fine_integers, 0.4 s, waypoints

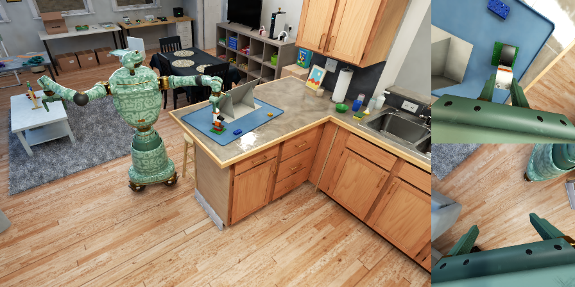R 207 -567 181, 0 0 -100, 0 100 0, 110. L 502 563 180, -1 0 -100, 65 -76 0, 31. Base. Camera 2077 141 1098, -77 21 -60, 25 97 0
20736,-56711,18078,2,-31405,1,11000,50199,56270,18021,-29431,-10897,85,3065,0,0,0

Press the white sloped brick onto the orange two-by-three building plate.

20752,-56745,18042,-1,-31409,-6,11000,50244,56155,17724,-29431,-10896,58,30,-4,1,0
